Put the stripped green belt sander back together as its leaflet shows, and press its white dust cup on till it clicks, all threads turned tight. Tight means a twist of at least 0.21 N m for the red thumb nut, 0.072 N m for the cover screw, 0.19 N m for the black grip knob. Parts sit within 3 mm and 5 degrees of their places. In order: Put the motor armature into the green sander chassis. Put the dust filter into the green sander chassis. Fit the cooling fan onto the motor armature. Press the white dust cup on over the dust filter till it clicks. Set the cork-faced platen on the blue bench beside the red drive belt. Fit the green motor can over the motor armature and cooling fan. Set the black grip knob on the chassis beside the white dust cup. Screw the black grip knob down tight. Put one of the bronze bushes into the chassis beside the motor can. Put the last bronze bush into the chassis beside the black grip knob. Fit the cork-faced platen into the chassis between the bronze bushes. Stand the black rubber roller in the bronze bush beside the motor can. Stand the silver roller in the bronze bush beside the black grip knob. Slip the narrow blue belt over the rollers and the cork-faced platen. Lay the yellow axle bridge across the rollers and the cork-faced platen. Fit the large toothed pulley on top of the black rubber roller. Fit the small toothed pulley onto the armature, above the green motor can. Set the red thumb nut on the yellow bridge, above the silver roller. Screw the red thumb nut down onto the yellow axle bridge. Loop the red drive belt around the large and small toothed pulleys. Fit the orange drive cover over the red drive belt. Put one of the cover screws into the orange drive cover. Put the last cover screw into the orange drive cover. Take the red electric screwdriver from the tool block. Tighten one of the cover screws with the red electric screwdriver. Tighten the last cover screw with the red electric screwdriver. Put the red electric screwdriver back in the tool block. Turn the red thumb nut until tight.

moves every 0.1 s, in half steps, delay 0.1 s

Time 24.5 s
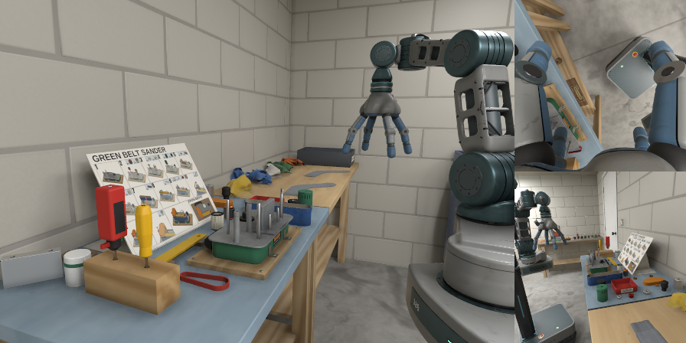C509 R587526496500600500505500400160t500407658i593500658m500593658r407500658e616470437

hold
B503500495
B512500484
B525499467
B536498452
R498500500 B543498441
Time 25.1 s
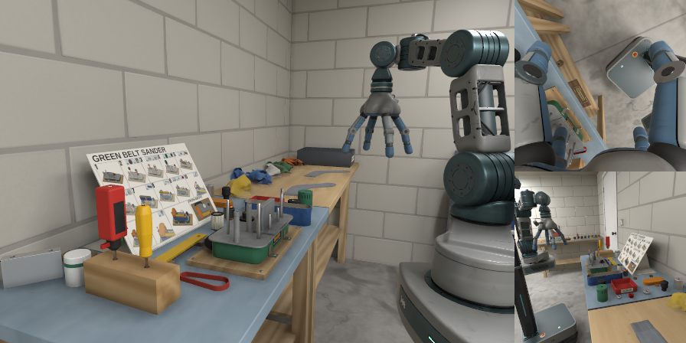C509 R588526497500600500496500400160t500407658i593500658m500593658r407500658e611470436

R502500500 B548497436
B551497432
B551497433
B547497439
B540498448
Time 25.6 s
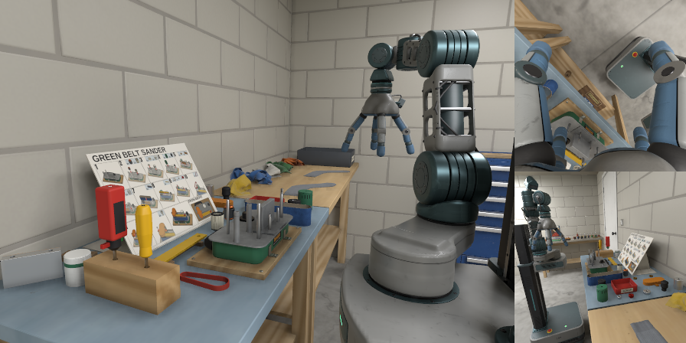C509 R590526503500600500469500405160t500407658i593500658m500593658r407500658e597470437

B531499462
B519499476
R500500500 B508500490
hold
hold
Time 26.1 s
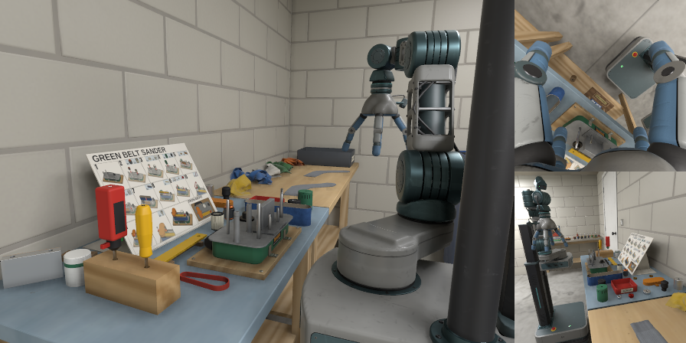C509 R590526504500600500463500407160t500407658i593500658m500593658r407500658e592470439

hold
hold
hold
R485502511500506500500
R468504523500512500500t500506500i494500500m500494500r506500500
R443508540500520500500t500512500i488500500m500488500r512500500
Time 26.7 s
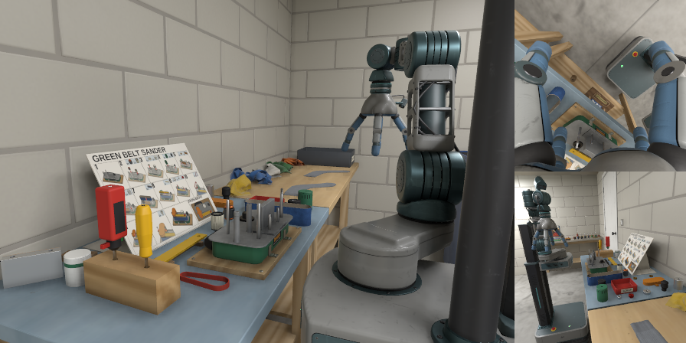C509 R587527506500600500460500409160t500408658i592500658m500592658r408500658e591471441

R424510552500526500500t500511500
R412512557500530500500t500511499i489500499m500489499r511500499
R406514558500530500500t500511500i489500500m500489500r511500500
R404512555500532500500t500511500i489500500m500489500r511500500
R403510553502532499500t500512500i488500500m500488500r512500500
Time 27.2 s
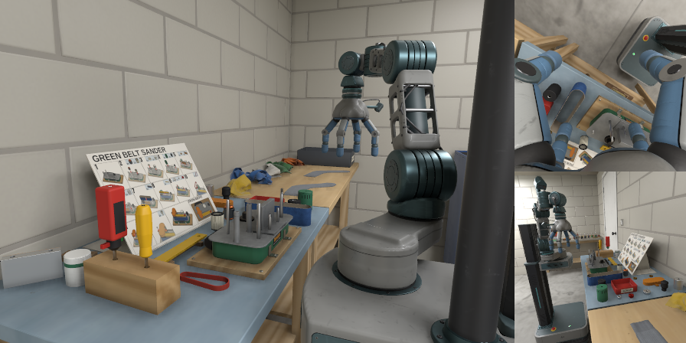C509 R567530519500600499439499421131t500425658i576500658m500576658r424500658e581474455

R400510550502532499500t500511500i489500500m500489500r511500500
R401512546502532500500t500511500i489500500m500489500r511500500
R397512545502534500500t500512500i489500500m500489500r511500500
R395512543502534500500t500512500i489500500m500489500r511500500
R395510536502532500500t500512500i488500500m500489500r511500500
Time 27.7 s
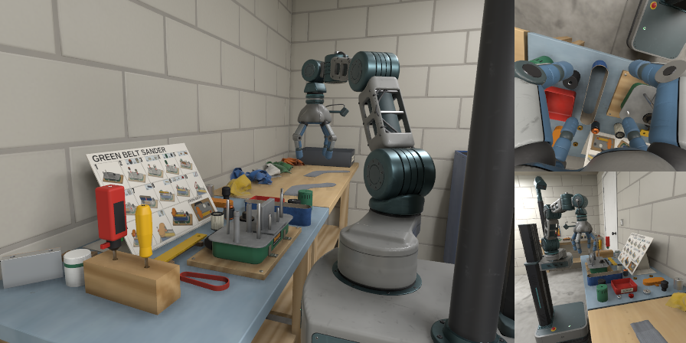C509 R538534532500600499416500446094t500445658i558500658m500558658r442500658e564478468

R393510534502532500500t500512500i488500500m500488500r512500500
R392510532500532500500t500512500i488500500m500488500r512500500
R392510530500532500500t500511500i488500500m500487500r513500500
R391510525502532499500t500506500i489500500m500488500r512500500
R392508523502534499500t500504500i494500500m500494500r506500500e411532530
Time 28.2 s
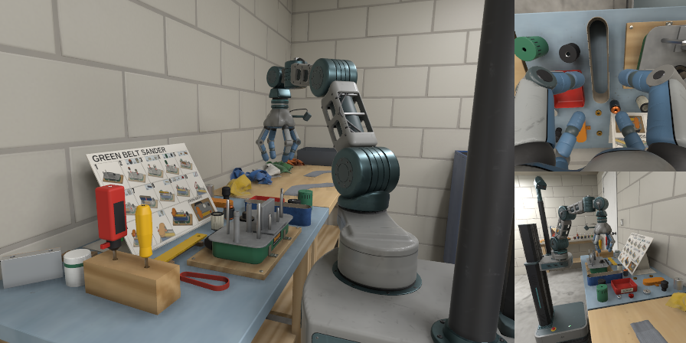C509 R513538539500600499405500470062t500461658i543500658m500543658r457500658e541481476

R392508521502534500500i498500499m500498499r502500499e406540531
R387510516502532500500t500501500i498500500m500498500r502500500e411550530
R397510510502528500500
R415514511502526500500i498500500
R433524506502520500500
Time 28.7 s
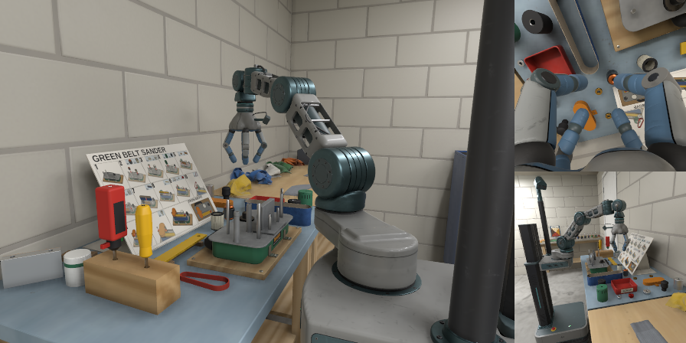C509 R483541544500600500400500501054t500464658i537500658m500537658r463500658e518494483

R450538502500514500500
R475562502
R487582501500502500500
R496582499
R500570500
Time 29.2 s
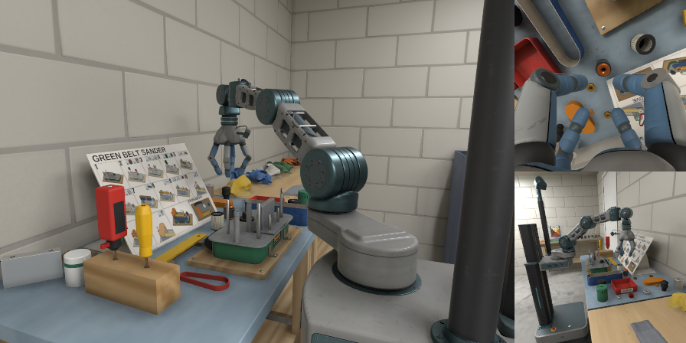C509 R476556544500600499400501508054t500464658i537500657m500537658r463500658e514497484

R500550500
R502532500
R500516498
hold
hold
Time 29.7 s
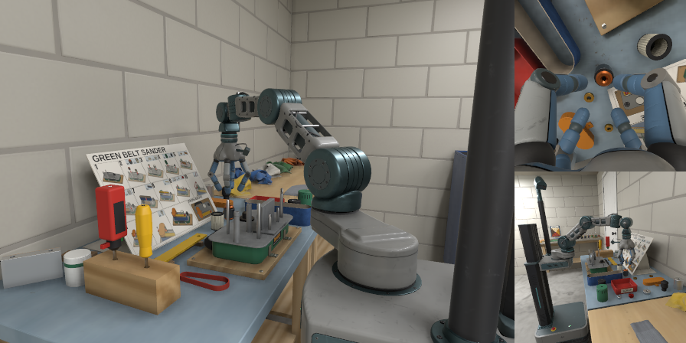C509 R476566544501600500400501508054t500464658i537500657m500537658r463500658e515497484

hold
R499516494t500505500i495500500m500495500r505500500
R501534488
R501546486500502500500t500503499i496500499m500495499r505500499
R500552490t500512495i482500493m500481492r519500492
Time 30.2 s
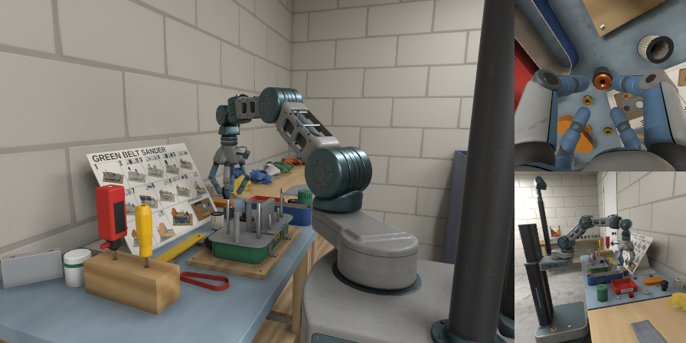C509 R476571542501600500400501508046t500468658i533500657m500533658r467500658e515496483

R499556494t500501500i499500500m500499500r501500500
R500554498
R500542500
R500528500t500497501
Rt500499500
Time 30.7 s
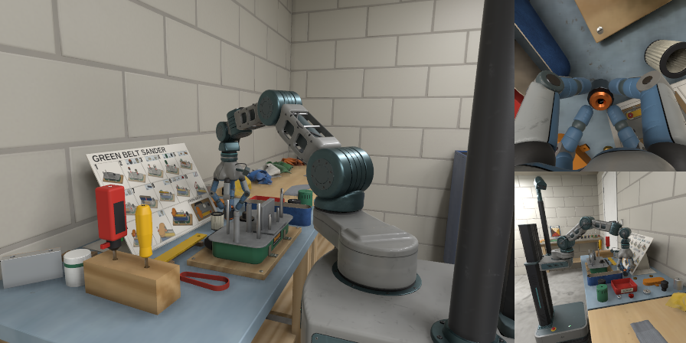C509 R476584541501600500400501509042t500469657i531500657m500531657r470500657e515499484

Rm500501500r499500500
hold
R502500500t500505500i496500500m500495500r505500500
hold
R500500500i495500500m500495500r505500500
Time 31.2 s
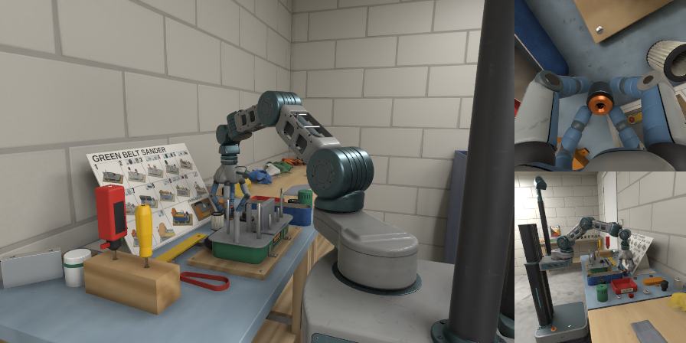C509 R476585541500600500400500509040t500471657i530500657m500530658r471500658e515499484

Rt500505500i496500500m500500499r501500500
Rt500505500i496500500m500501499
Rt500505500i495500500
Rt500509495i485500493m500481492r518500492
Rt500516491i473500486m500468485r530500485
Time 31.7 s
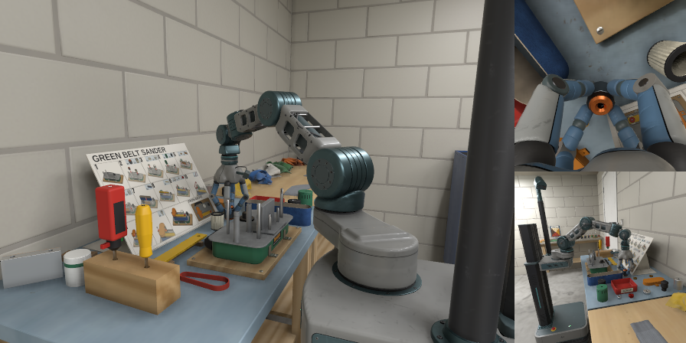C509 R476585541501600500400501509035t500476658i526500658m500530657r472500658e515499484

Rt500520488i468500481m500464481r535500480
Ri469500481
Rt500519490
hold
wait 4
R498498500
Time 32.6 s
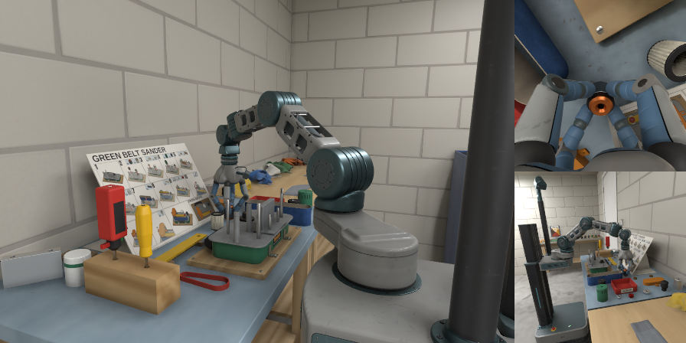C509 R476585541500600500400500509031t500478656i524500657m500527657r474500657e515499484

hold
hold
hold
R500478498
R500454498
R500428498t500520489i468501479m499464479r535501478
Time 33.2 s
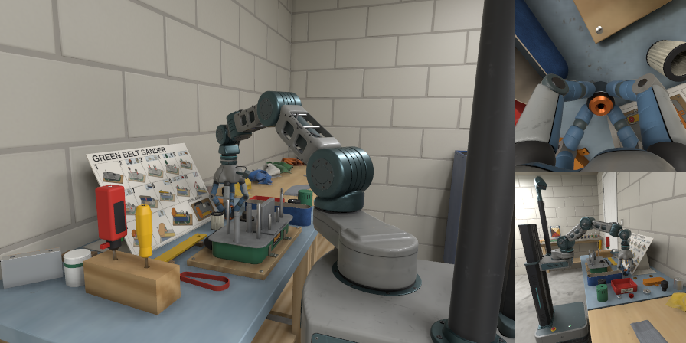C509 R476582541501600500400501509031t500478656i524500657m500527657r474500657e515498483

R501416494i468501479r535501478
R501422478t500522487i464501476m499461476r539501475
R502436457t500525485i460501472m499457472r542501471
R505450427t500526484i459501470m499456470r544501469
R507456401500502500500i459501470m499456470r544501469
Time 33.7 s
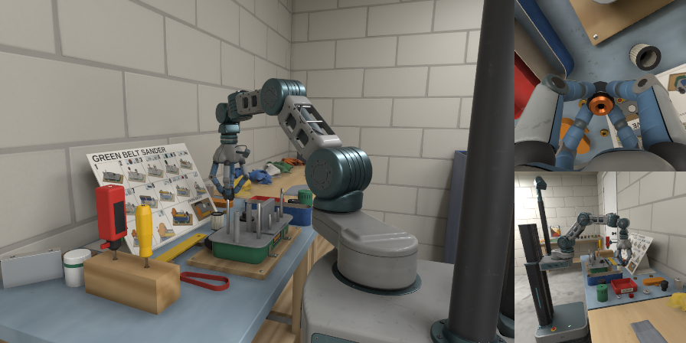C509 R476564535500600500400500509030t500478656i524500657m500527657r474500657e519487475

R509458385i459501470m499456470r544501469
R512458382i459502470m499456470r544502469
R510460381i459502470m499456470r544502469e550454428
R510460381i459502470m499456470r544502469e552464430
R510458381i459502470m499456470r544502469
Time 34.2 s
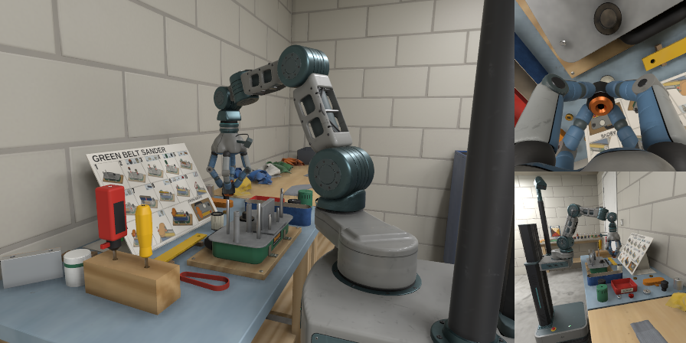C509 R478554505500600501400500510030t500478656i524500657m500527657r474500657e531472454

R508460381i459502470m499456470r544502469
R508460381i459502470m499456470r544502469
R511460383i459502470m499456470r544502469
R510462391i459502470m499456470r544502469
R506468405i459502470m499456470r544502469
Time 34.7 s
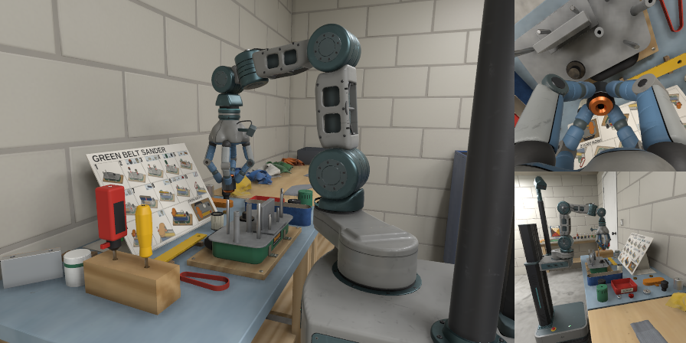C509 R481543472500600501400500510030t500478656i524500657m500527657r474500657e545468438

R504482425i459502470m499456470r544502469
R504496441i459502470m499456470r544502469
R503510462i459502470m499456470r544502469
R501516480498502500500i459502470m499456470r544502469
R500512492t500525485i459502470m499456470r544502469
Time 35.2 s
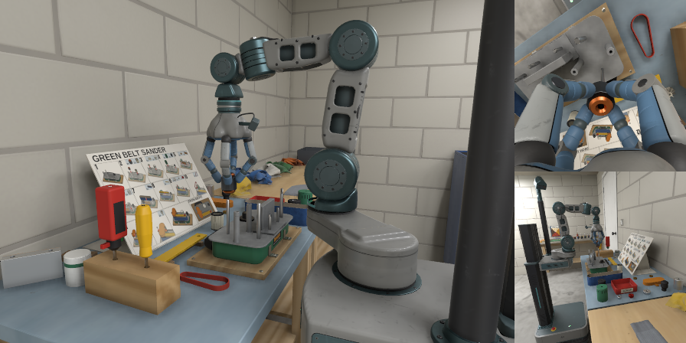C509 R482543458500600501400500510030t500478656i524500657m500527657r474500657e550469434

Ri459502470m499456470r544502469
Ri459502470m499456470r544502469
Ri459502470m499456470r544502469
Ri459503469m499456469r544503468
R497498503500498500500i459503469m499456469r544503468
R497498505i459503469m499456469r544503468
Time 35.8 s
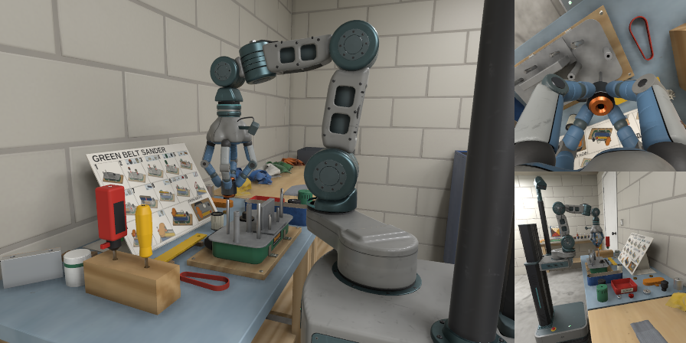C509 R482544458500600500401500510030t500478656i523500656m500527657r474500657e549469434

R497502503i459503469m499456469r544503468
R500506500i459503469m499455469r544503468
R500510500i459503469m499455469r544503468
R500510500i459503469m499455469r544503468
R500510500i459503469m499455469r544503468
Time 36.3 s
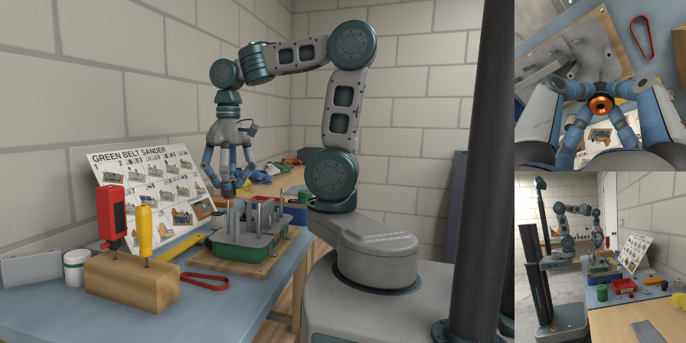C509 R482546458500600500400500510030t500478656i523500656m500527657r474500657e549469434

R500508498i459503469m498455469r544503468
R502506499i459503469m498455469r544503468
Ri459503469m498455469r544503468
Ri459503470m498455469r544503468
Rt500525486i459503470m498455469r544503468
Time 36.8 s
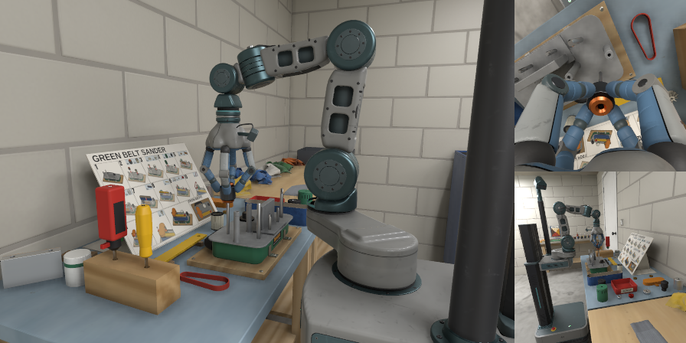C509 R482547459500600500400500510030t500478656i523500656m500527657r474500657e549469435

R502500499i459503470m498455469r544503468
R502512499i459503470m498455469r544503468
R502526499i459503470m498455469r544503468
R500538498i459503470m498455469r544503468
R502544499i459503469m498455469r544503467
R502546499t500524486i459503470m498455469r544503468
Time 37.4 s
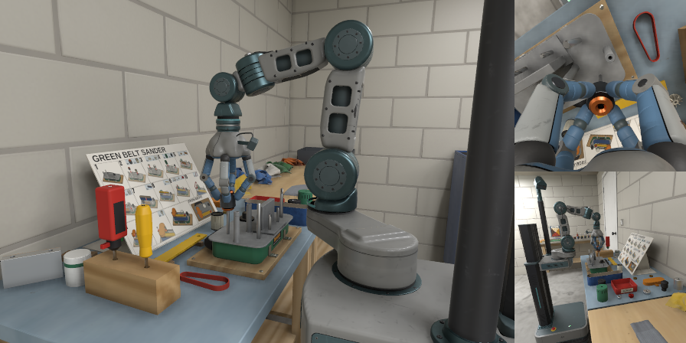C509 R482555459500600500400500510030t500478656i523500656m500527657r474500657e547468435

R502546499i459503470m498455470r544503468
R502548499i459503470m498455469r544503468
R502546499i459503470m498455469r544503468
R502536499498500500500i459503470m498455469r545503468
R503522497i459503470m498456470r544503468
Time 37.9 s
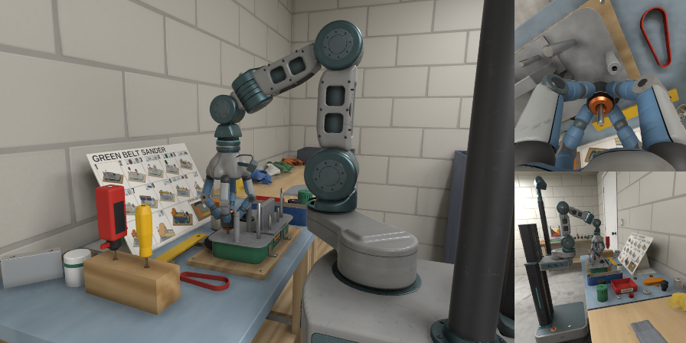C509 R482568459500600500400500510030t500478656i523500656m500527657r474500657e542468437

R503510497i459503469m498455469r544503468
Ri459503469m498455468r544503468
Ri459503469m498455469r544503468
Ri459503469m498456469r544503468
R502500499t500518490i467503479m498465479r535503478
R501500496t500506497i488501494m499487494r513501494
R501500496t500499500i501500500m500501500r499500500
Rt500497500i503500500m500503500r497500500
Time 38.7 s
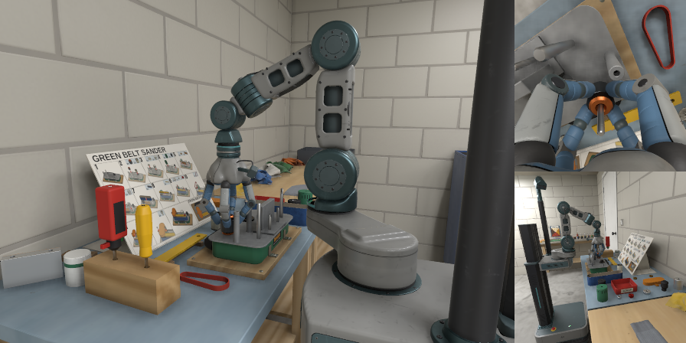C509 R482569459500600500400500510032t500477656i524500657m500528657r473500657e541468437

hold
hold
R500496500
R502480500
R502460500
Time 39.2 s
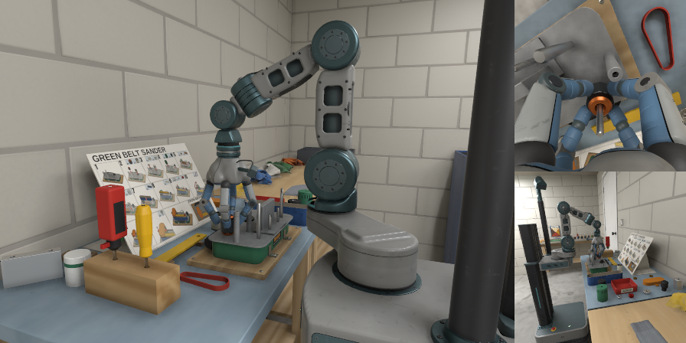C509 R482568458500600500400500510037t500474656i527500657m500531657r470500657e542468437

R500436502
R499424504t500492501i507500500m500505500r495500500e528500496
R495430513t500490501i509500500m500506500r493500500
R493444527i508500501
R485468554
